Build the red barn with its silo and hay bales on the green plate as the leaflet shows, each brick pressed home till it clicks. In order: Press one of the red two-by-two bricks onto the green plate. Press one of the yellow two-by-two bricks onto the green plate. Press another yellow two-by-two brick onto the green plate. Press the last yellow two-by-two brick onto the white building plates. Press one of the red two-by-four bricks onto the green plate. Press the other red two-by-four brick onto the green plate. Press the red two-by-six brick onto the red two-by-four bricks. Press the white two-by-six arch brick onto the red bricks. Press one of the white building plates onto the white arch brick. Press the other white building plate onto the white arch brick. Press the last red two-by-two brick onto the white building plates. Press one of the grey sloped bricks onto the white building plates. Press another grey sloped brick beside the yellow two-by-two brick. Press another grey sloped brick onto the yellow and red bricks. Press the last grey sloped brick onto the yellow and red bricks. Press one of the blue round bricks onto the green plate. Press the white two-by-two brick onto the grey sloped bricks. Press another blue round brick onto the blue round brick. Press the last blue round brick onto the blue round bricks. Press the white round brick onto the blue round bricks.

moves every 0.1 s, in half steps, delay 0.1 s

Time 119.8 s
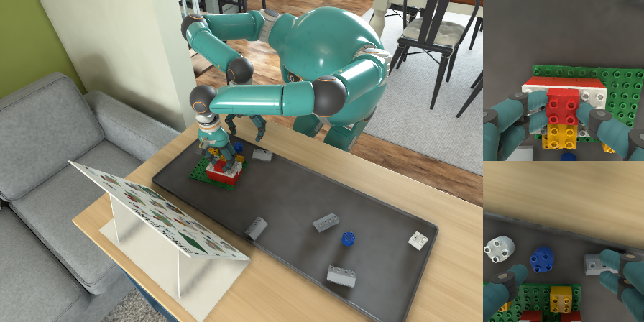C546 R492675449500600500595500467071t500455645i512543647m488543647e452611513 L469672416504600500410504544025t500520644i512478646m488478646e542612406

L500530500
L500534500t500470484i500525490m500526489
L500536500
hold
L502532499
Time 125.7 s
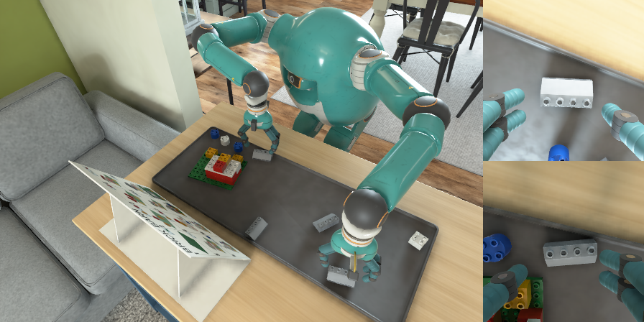C546 R503679438500600500595500467071t500455645i512543647m488543647e461615501 L545678332500600500406500533076t500547646i512454647m488455647e594618389

R509514501500494500500e505498496
R517526499498490501500
R513524499
R504518498500498500500
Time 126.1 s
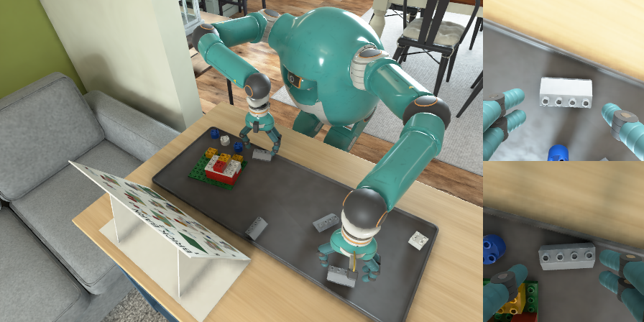C546 R504682438500600500596500471071t500455645i512543647m488543647e462615500 L545678332500600500406500533076t500547646i512454647m488455647e594618389

R500516500
R500520500
hold
R500506500
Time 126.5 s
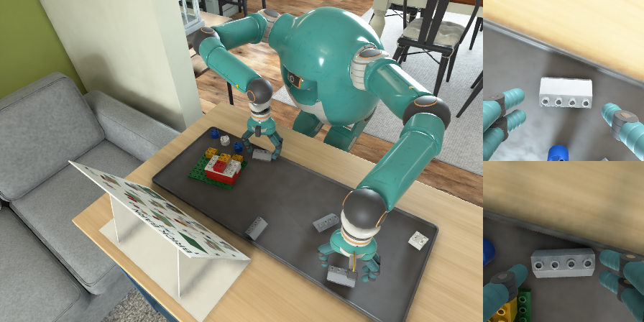C546 R505686438500600500596500472071t500455645i512543647m488543647e462617499 L545679332500600500406500533076t500547646i512454647m488455647e594618389

R500504500
R500508500i500501500
hold
hold
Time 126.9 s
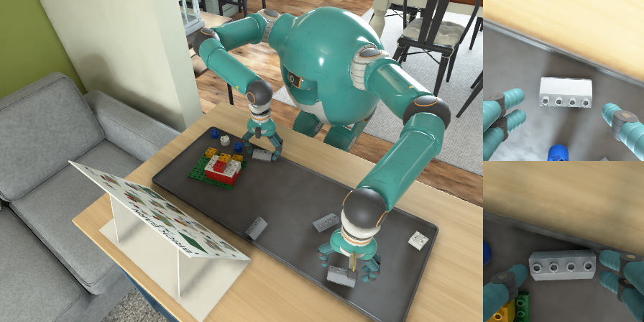C546 R505687438501600499596499472071t500455645i512543646m488543647e462618499 L545678332500600500406500533076t500547646i512454647m488455647e594618389

R498510501t500504500i500496500m500496500 L499500498
R498512501502502504500t500505500i500495500m500495500
Rt500505500i500495501
R496512502t500505500i500495501m500495500
Rt500505500i500495501m500495500
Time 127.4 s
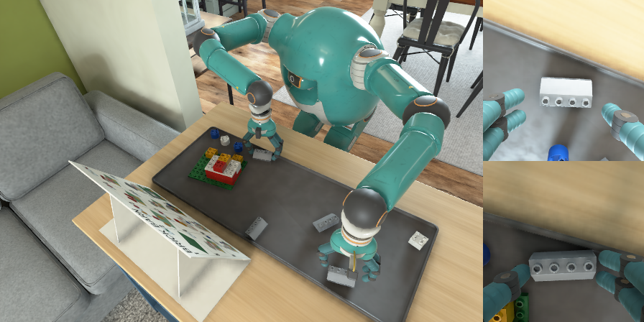C546 R505687438501600500596499471064t500459645i512542646m488540647e462618499 L545678332500600500406500533076t500547646i512454647m488455647e594618389

Rt500501500m500495500
Rt500506499m500495499
Rt500520496i500484499m500485497
R496512500t500532490i500474496m500476494
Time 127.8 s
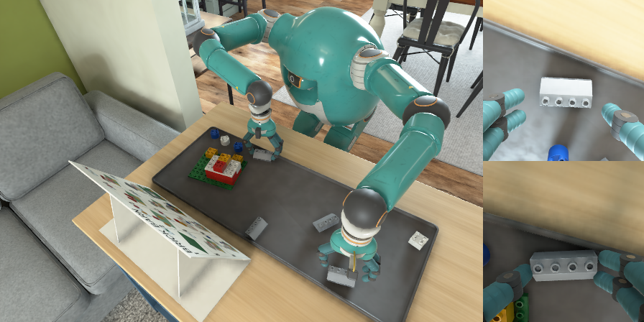C546 R505687438501600500596499471061t500462645i512542646m488538647e462618499 L545678332500600500406500533076t500547646i512454647m488455647e594618389

R495506498t500534489i500471495m500472493
R494500496t500535488i500470494m500471493
R493500492
R489502485i500469493
